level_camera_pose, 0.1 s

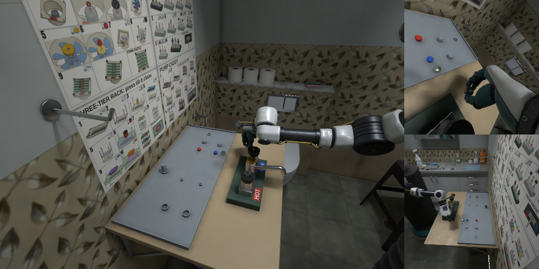R 192 565 763, 0 100 0, -17 0 99, 17, tips 15 30 124, 24 62 126, 6 62 125, -10 42 56, -22 42 51. Base. Camera 638, -2 55 84, 100 3 0
R548641441500600500483500599017t500500500i500500500m500500500r500500500l500500500 B500500500

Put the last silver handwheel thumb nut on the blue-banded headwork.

R548639440500600500479500598002t501512497i499493498m500495498l501499501
